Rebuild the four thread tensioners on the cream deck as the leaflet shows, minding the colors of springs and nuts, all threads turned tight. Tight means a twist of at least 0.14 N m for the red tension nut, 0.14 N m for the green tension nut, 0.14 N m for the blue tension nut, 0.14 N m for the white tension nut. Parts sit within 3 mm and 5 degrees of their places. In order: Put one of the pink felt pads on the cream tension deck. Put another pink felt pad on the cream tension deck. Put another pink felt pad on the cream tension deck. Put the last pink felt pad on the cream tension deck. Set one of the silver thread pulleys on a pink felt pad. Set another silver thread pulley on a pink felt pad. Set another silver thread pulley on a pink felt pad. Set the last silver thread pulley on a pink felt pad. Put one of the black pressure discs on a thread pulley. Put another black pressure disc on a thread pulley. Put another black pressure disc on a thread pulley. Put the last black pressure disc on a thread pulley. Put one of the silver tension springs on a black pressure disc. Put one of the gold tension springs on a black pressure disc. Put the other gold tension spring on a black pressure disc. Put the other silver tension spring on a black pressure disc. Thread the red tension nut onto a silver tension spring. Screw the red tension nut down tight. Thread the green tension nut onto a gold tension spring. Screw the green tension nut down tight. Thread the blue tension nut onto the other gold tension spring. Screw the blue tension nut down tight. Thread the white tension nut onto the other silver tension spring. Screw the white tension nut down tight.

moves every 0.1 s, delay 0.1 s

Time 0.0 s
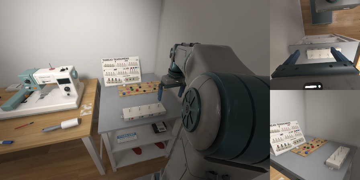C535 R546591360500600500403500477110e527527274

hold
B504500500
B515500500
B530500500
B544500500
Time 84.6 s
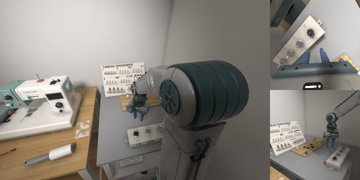C535 R506633366500600500411500546034e522529294

R514500556
R513501556
R514503555
R514506554
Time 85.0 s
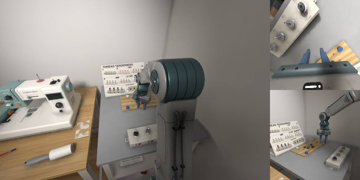C535 R512633386500600499411500546034e521534308

R514510554
R513514554
R513516554
R513516553
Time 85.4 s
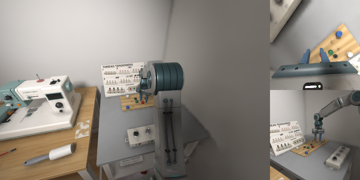C535 R517636408500600499411501546034e521544327

R513516552501500501500
R513518552
R513521549
R509523538
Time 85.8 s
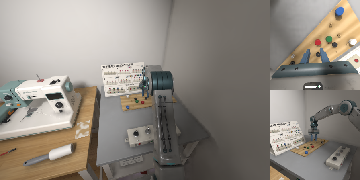C535 R524644432500600499411500546034e524565349

R506522525
R503513512
R501505504
hold
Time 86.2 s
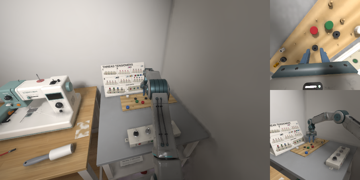C535 R526652441500600500411500546034e525573355

hold
hold
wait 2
R500509500
R500517500
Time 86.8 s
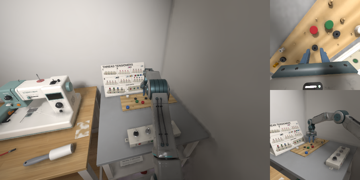C535 R526652441500600500411500546034e525574355

R500520500
R500515500
R500508500
hold
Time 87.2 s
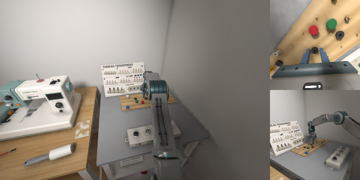C535 R526659441500600500411500546034e525576356

hold
R500500500500500500466
hold
hold
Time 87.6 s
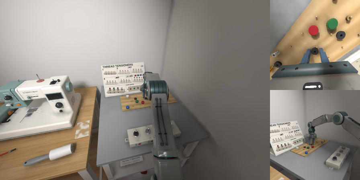C535 R526659441500600500411500546024e525576356

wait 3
R500489500
R500479499
R500471494
R499471487
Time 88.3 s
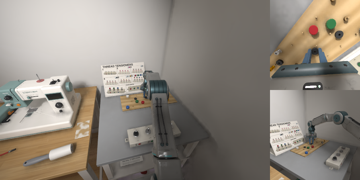C535 R526654441500600500411500546024e525573355

R498472474e503466476
R497474461
R497477452
R497480449
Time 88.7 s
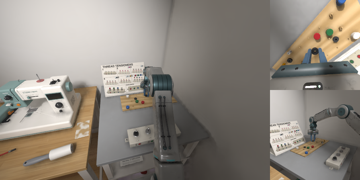C535 R525643429500600501411500546024e525556342

R497482448
R498482448
R497483448499500499500
R497485448
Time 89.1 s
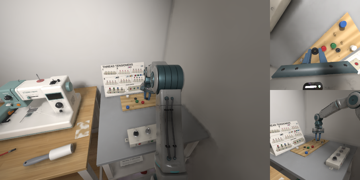C535 R524636410500600501411499546024e525544328

R497489447
R498493446
R498496446
R497498446
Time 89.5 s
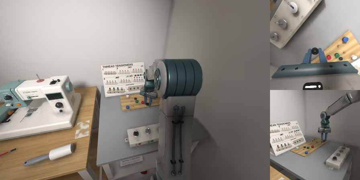C535 R522631386500600501411500546024e524532304

R497499445
R497499445
R497501448
R497504451
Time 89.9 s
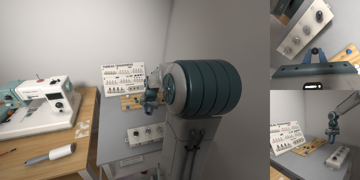C535 R521631364500600501411500546024e525528285

R498510462
R499513474
R500510488
R500504496
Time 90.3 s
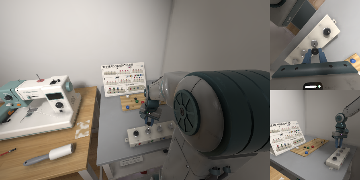C535 R520635349500600500411500546024e525527276

hold
hold
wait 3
R500506500
R500511500
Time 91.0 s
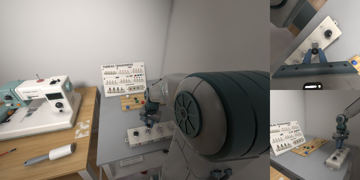C535 R520635349500600500411500546024e525527276

R500512500
R500509500
R500505500
hold
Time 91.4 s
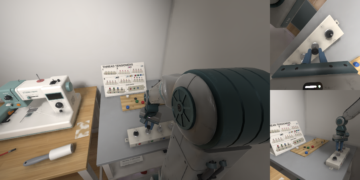C535 R520640349500600500411500546024e525527280

hold
R500510500
R500519500
R500520500
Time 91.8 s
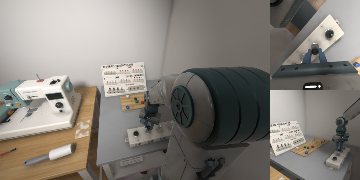C535 R520641349500600500411500546024e525527281

R500514500
R500507500
R500503500500500500510
hold
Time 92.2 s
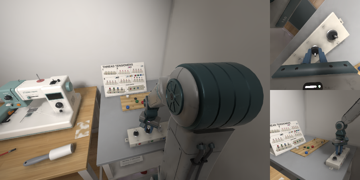C535 R520648349500600500411500546024e525528286

hold
hold
hold
hold
R500484501
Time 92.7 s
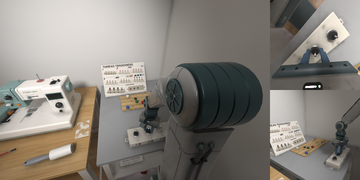C535 R520648349500600500411500546034e525528286

R501469502
R504465506501498500500
R508473514500496500500
R514483529499492500500
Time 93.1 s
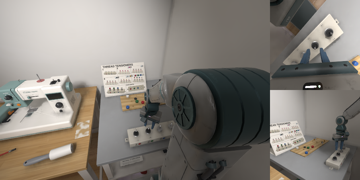C535 R521637351500600501411500545034e525527279

R520490541499487500500
R524496548500483500500
R526498549501482500500
R526499550501483500500
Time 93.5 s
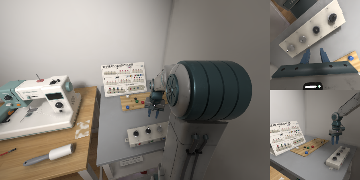C535 R531633370500600500403500524034e526529294

R525500550500483500500
R525501550500482500500
R526502549501482500500
R525506548501483500500
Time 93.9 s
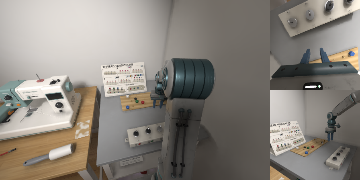C535 R540633387500600499400500502034e528533308

R524511548501483500500
R524514548501483499500
R525515547501482499500
R524516547501482500500
